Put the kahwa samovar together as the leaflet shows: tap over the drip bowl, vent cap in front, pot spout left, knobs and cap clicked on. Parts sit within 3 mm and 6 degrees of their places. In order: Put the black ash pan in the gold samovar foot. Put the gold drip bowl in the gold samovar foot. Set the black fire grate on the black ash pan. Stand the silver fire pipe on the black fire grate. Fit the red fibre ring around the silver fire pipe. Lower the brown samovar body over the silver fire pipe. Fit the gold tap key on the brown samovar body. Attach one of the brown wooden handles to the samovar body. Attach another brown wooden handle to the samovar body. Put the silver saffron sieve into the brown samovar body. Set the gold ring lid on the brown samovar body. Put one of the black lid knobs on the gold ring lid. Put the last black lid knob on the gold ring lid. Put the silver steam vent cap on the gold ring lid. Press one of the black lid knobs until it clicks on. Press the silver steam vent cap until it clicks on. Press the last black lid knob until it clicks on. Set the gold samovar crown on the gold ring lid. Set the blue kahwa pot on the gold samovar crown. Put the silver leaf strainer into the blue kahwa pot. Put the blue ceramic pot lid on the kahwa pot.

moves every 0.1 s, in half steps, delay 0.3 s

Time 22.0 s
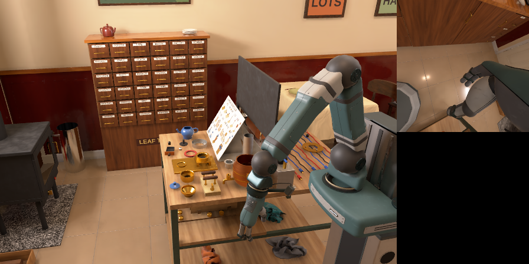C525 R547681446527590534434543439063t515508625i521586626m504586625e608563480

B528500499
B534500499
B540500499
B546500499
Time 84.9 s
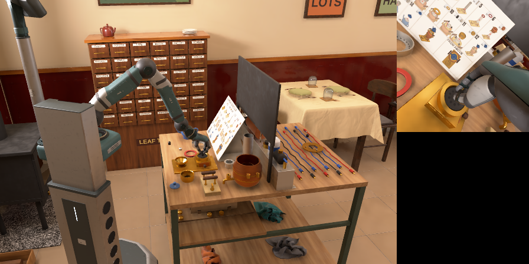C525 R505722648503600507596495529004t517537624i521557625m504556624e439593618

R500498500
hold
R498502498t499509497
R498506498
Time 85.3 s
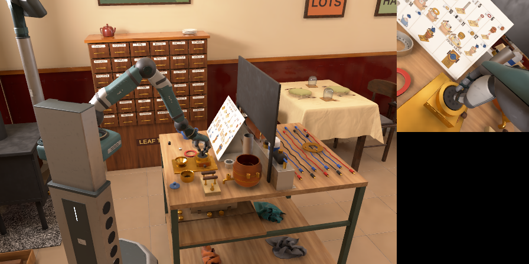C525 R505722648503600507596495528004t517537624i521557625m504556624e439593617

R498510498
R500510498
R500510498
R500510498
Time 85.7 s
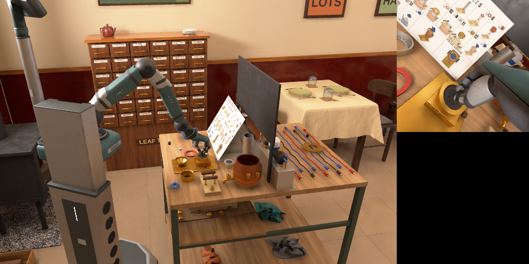C525 R505723648503600507596495528004t516537624i521556625m504556624e439594618

hold
Rt500508498i500493498
Rt500504499i500497499m500499499
Rt500499500i500501500m500501500
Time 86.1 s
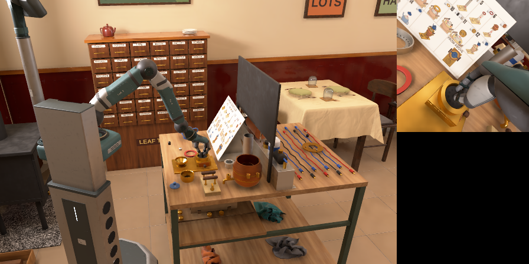C525 R505725647503600507596495528004t516537624i521556625m504556624e440595618

Rt500498500i499503500m500503500
Rt500496500i499505500m500504500
Rt500492500i500509500m500509500
Ri500509500
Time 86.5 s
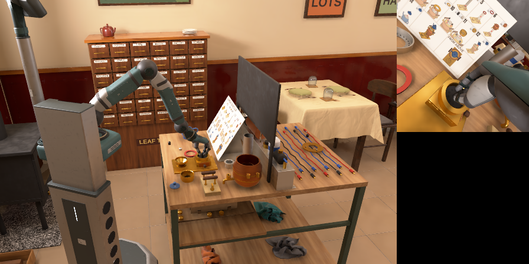C525 R505725647503600507596495528006t516536624i522557626m504557624e440595618

Rt499495500i500505500m500505501
Ri500501500
Ri500499500
hold
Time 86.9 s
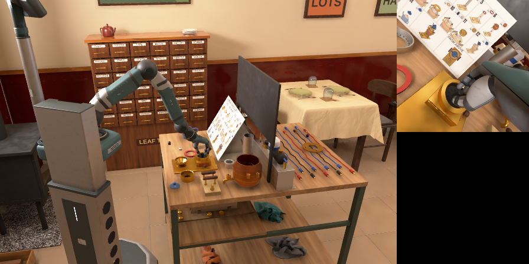C525 R505725647503600507596495528023t516529624i521567626m504566624e440595618

Ri500499500
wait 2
R498486500
R498466500t500498500i500502500m500502500
R501454490502506500500t500486500i500514500m500514500
R505458474506512500500t500476500i500524500m500522500
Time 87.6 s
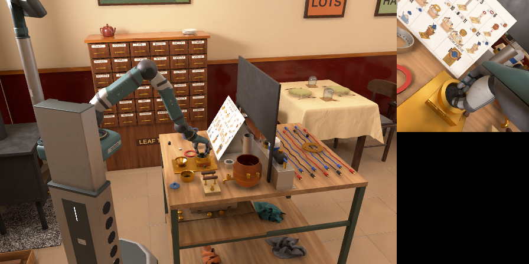C525 R505725647503600507596495528024t515527624i521566626m504566625e440595618

R513468453508520500500m500520500
R520474433512528499500
R524480417514534499500
R525482409514536499500
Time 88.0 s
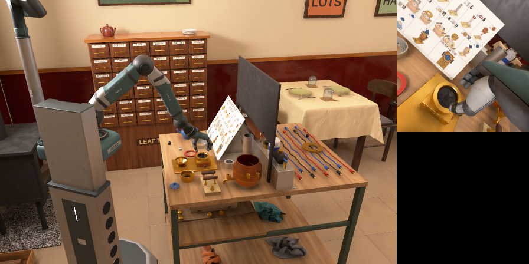C525 R505716644503599510597494523058t515511625i521584626m504583626e437589615

R525482407514536497500
R525482407514534495500
R525480407514534495500
R525480409514534495500
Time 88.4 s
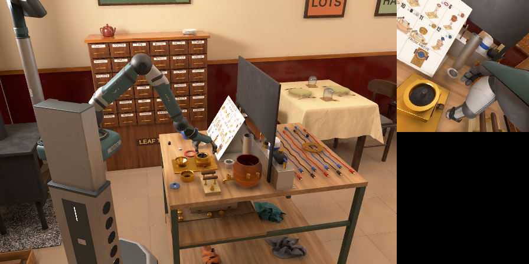C525 R510712628508598519600493499073t515503624i521590626m504590625e436586607

R525482407516534495500
R525482407516534495500
R525480407516534495500
R525480407516534493500
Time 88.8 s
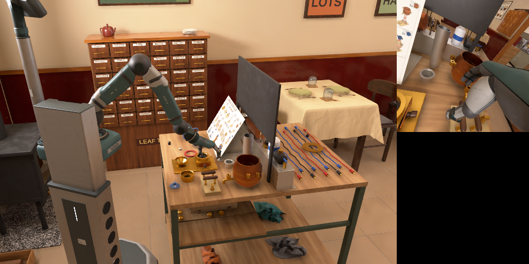C525 R516708610517595526596490474073t515503624i521590626m504590625e436584598

R525478405517534491500
R525478405515532491500
R525478403515532491500
R527480401517532491500
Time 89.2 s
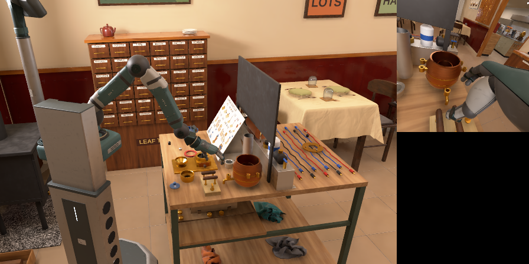C525 R521704592528590532586491450073t515503624i521590626m504590625e436584590

R527480399517532489500
R527478397517532489500
R530476395517532489500
R532476392515530489500
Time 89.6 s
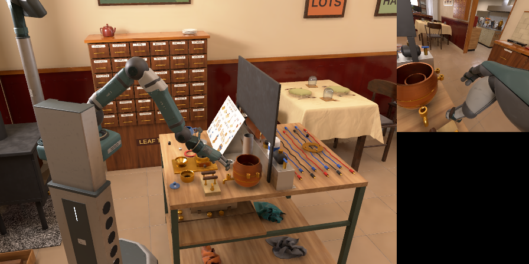C525 R527699572542584534571493430073t515503624i521590626m504590625e436585582

R530476391513528489500
R530476393513526489500
R530476395511524489500
R529478399509522490500
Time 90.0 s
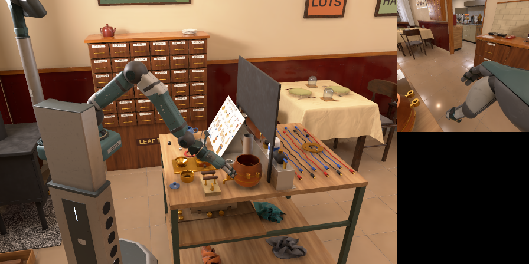C525 R535693548557576532552497414073t515503624i521590626m504590625e436588572

R527480411506516494500
R522482425502512498500
R517486441500508498500
R512490457
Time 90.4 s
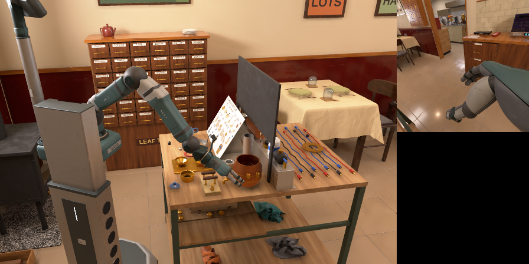C525 R542688528566570528538501407073t515503624i521590626m504590625e437592565

R505494474500502500500
R501496488
R498500496500500500500
hold
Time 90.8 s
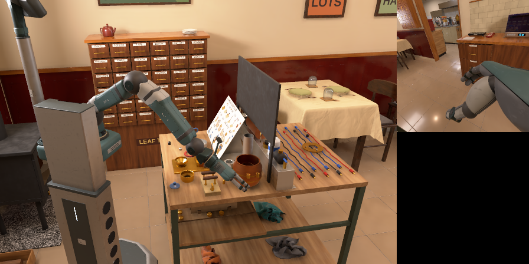C525 R545686520567569525534501406073t515503624i521590626m504590625e437594562

hold
B500500505
B500500517
B500500533
R502498504 B500500548
